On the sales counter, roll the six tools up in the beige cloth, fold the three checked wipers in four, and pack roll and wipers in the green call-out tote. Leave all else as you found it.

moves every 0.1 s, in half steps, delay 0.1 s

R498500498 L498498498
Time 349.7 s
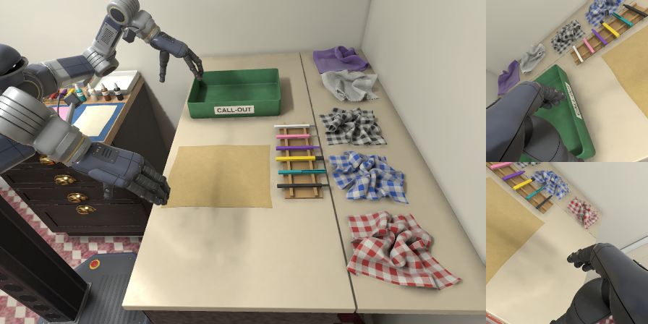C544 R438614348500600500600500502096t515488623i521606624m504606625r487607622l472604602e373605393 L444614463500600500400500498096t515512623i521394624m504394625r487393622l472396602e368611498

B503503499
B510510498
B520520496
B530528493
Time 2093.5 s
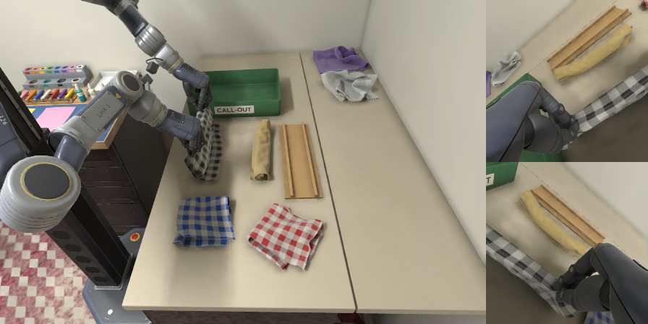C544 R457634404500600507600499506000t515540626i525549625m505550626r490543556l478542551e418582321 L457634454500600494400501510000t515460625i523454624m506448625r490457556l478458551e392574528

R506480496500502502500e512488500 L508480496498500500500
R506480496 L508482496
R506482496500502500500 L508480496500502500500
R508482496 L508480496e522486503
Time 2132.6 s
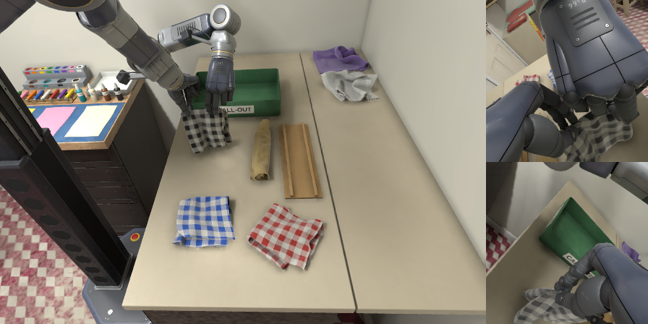C544 R452622432514599501505498600000t515536626i524549625m509552627r489543556l478542551e445515353 L471623431485599499505502600000t518459623i524444625m506444623r490457556l478458551e415600478

hold
hold
hold
hold
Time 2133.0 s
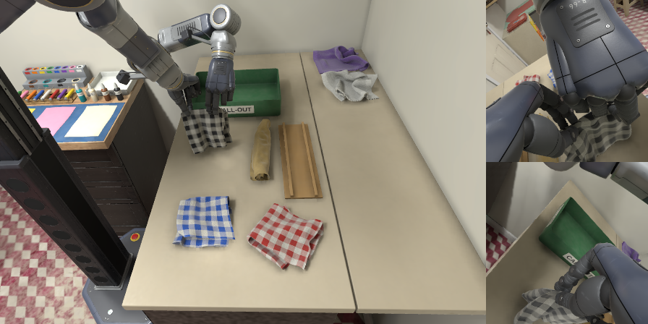C544 R452622432514599501505498600000t515536626i524549625m509552627r489543556l478542551e445515353 L471622431485599499505502600000t518459623i524444625m506444623r490457556l478458551e415600478

hold
hold
Ri497490496
hold
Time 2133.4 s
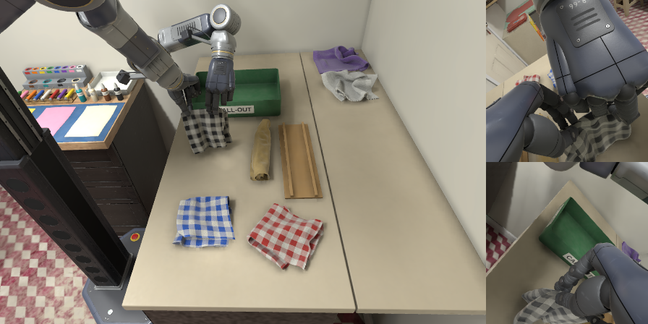C544 R452622432514599501505498600000t515536626i524549625m509552627r489543556l478542551e445515353 L471622431485599499505502600000t518459623i524444625m506444623r490457556l478458551e415600478

hold
hold
hold
hold
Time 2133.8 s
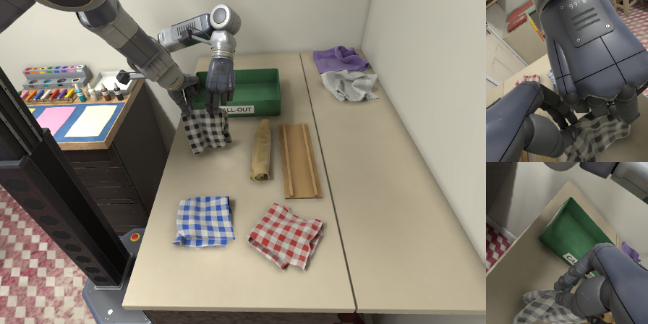C544 R452622432514599501505498600000t515536626i524548625m509552627r489543556l478542551e445515353 L471622431485599499505502600000t518459623i524444625m506444623r490457556l478458551e415600478

hold
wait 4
R496498502 L498498502
R496498506 L498498506
R498498510 L498498512
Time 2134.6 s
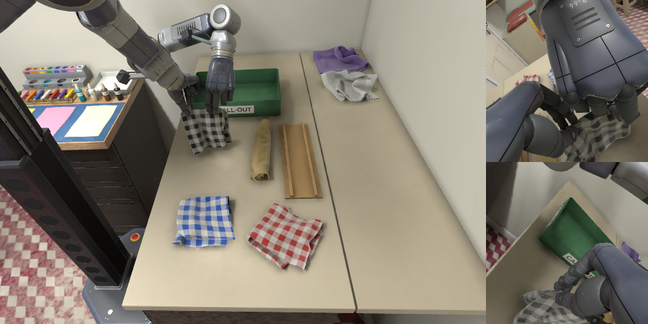C544 R452622432514599501505498600000t515536626i524548625m509552627r489543556l478542551e445515353 L471622432485599499505502600000t518459623i524444625m506444623r490457556l478458551e415600478

R497498516 L499498516
R499498520 L499496520
R499498524 L499496524
R499498526 L501496526
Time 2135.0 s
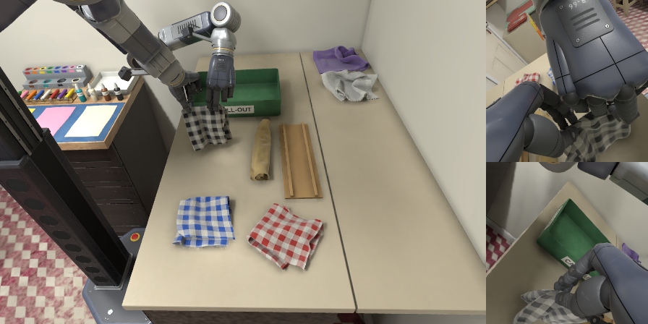C544 R452622436514599501505499600000t515536626i524548625m509552627r489543556l478542551e445514357 L471622436485599499504502600000t518459623i524444625m506444623r490457556l478458551e415600479

R499498524 L501496524
R499496522 L499498524
R497498522 L499498522
R497498522500498498500 L499498520
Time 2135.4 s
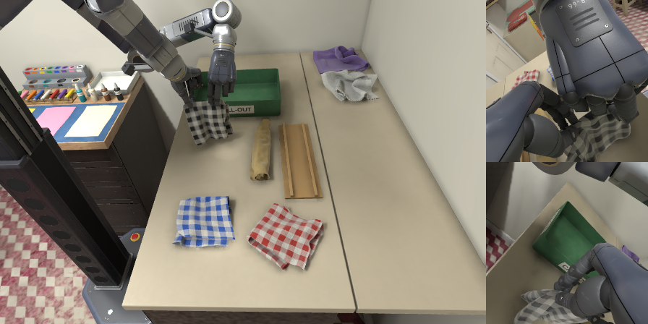C544 R452622442514599501505499600000t515536626i524548625m509552627r489543556l478542551e445513364 L471622441485599499505502600000t518459623i524444625m506444623r490457556l478458551e415600480

R497500520 L499500520
R499502518500500500500 L499502518
R497504516 L499502516
R497504514 L499502514
